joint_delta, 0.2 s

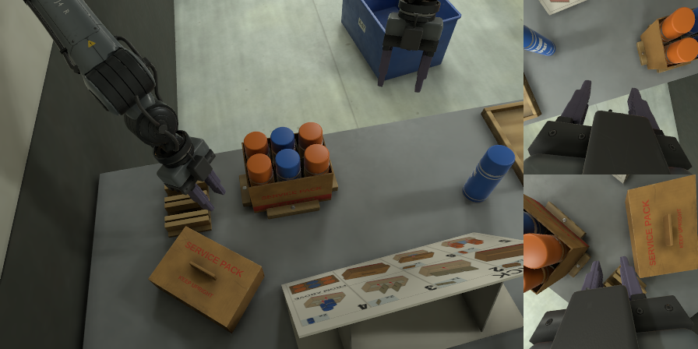R joints 71 66 -92 84 -51 0 73, 540 -432 145, 29 18 -94, 55 -84 0, 30. L joints 96 18 -114 96 -48 -8 121, 534 1 222, 27 -27 -93, -70 -71 0, 61. Torso joints 578. Base. Camera 957 -450 819, -52 16 -84, 44 89 -10

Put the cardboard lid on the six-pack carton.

R492527503514506501502500 L500499500500499500500500 B500500515
